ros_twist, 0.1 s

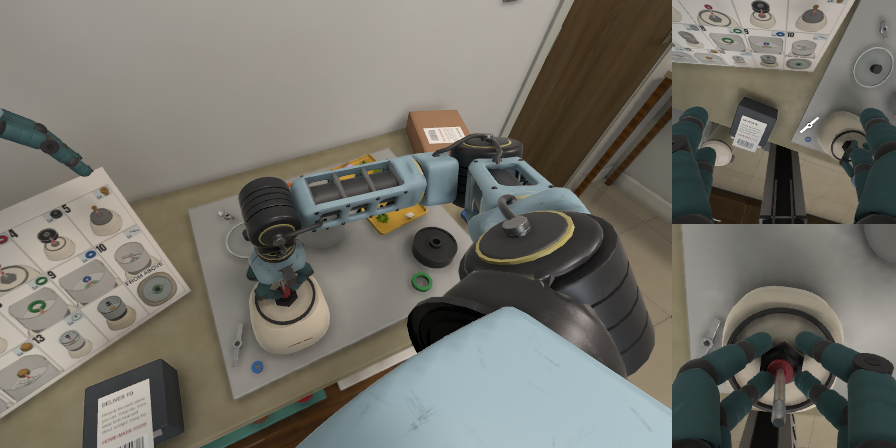R 382 -204 132, 14 -4 -99, -27 -96 0, 17, tips 18 -16 131, 19 16 131, -19 17 131, -19 -17 131. L 578 1 380, 0 0 -100, 0 -100 0, 112, tips 19 66 131, 19 -66 131, -19 -66 131, -19 66 131. Base. Head -46 50. Camera 107 -57 653, 44 -46 -77, -72 -69 0

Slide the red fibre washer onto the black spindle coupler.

right_twist: {linear: {x: 0.002, y: -0.001, z: 0.007}, angular: {x: 0.00, y: 0.00, z: 0.00}}
right_gripper: {position: 0.016}
right_thumb: {thumb_x: 0.000, thumb_y: 0.000, thumb_z: 0.000}
right_index: {index_x: 0.000, index_y: 0.000, index_z: 0.000}
right_middle: {middle_x: 0.000, middle_y: 0.000, middle_z: 0.000}
right_ring: {ring_x: 0.000, ring_y: 0.000, ring_z: 0.000}
left_twist: {linear: {x: 0.000, y: 0.000, z: 0.000}, angular: {x: 0.00, y: 0.00, z: 0.00}}
left_gripper: {position: 0.112}
left_thumb: {thumb_x: 0.000, thumb_y: 0.000, thumb_z: 0.000}
left_index: {index_x: 0.000, index_y: 0.000, index_z: 0.000}
left_middle: {middle_x: 0.000, middle_y: 0.000, middle_z: 0.000}
left_ring: {ring_x: 0.000, ring_y: 0.000, ring_z: 0.000}
cmd_vel: {linear: {x: 0.000, y: 0.000}, angular: {z: 0.00}}
head: {pan: 0.00, tilt: 0.00}
